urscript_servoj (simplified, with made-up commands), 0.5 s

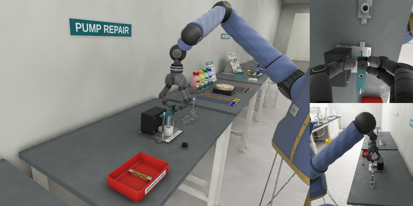R joints 135 24 -123 111 -64 34 20, 695 -86 950, 0 0 -100, -88 47 0, 27, tips 0 -26 159, 15 25 160, -15 24 160. Torso joints 465. Camera 715 891 1289, 7 -95 -31, -99 -9 4
servoj([2.3620, 0.4243, -2.1532, 1.9345, -1.1190, 0.5857, 0.3497])
rq_move(209)
set_thumb([0.000, -0.026, 0.159])
set_index([0.015, 0.025, 0.160])
set_middle([-0.015, 0.024, 0.160])
set_torso([0.465])

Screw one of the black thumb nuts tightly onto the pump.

servoj([2.4313, 0.3807, -2.2572, 1.9468, -0.9929, 0.6186, -0.6019])
set_index([0.015, 0.024, 0.160])
set_middle([-0.015, 0.024, 0.161])
